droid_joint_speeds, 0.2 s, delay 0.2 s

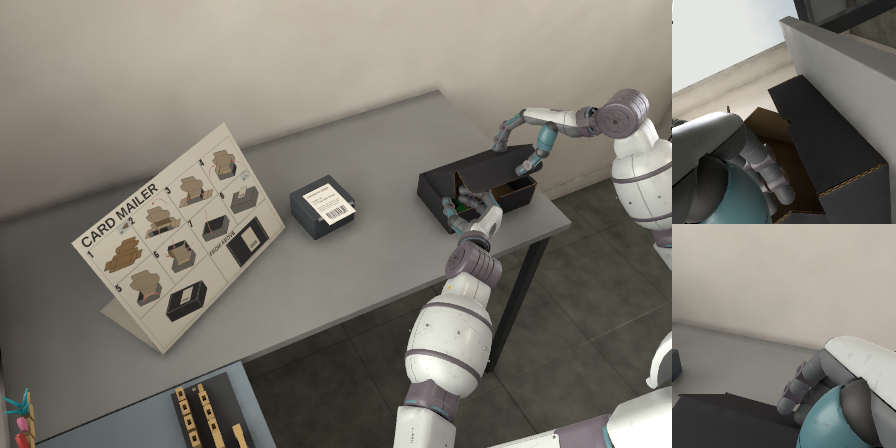R joints 46 12 -7 114 30 -85 29, 743 -100 179, 10 48 -87, 99 -1 11, 59, tips 22 18 153, 30 97 155, 6 98 154. L joints 44 40 -44 116 13 -21 -54, 731 51 115, 98 -4 -17, 4 100 0, 23, tips 21 -37 152, 29 -80 154, 6 -80 154. Torso joints 486. Base. Camera 42 733 1081, 59 -31 -75, -47 -88 0

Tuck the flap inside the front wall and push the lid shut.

[-0.02, 0.01, 0.01, -0.01, 0.01, 0.01, -0.01, 0.51, 0.000, 0.000, 0.000, 0.000, 0.000, 0.000, 0.000, 0.000, 0.000, -0.07, 0.12, 0.28, 0.02, 0.48, -0.03, 0.48, 0.85, -0.001, -0.030, 0.000, 0.000, 0.020, 0.000, 0.000, 0.019, -0.003, 0.004, 0.000, 0.000, 0.00]
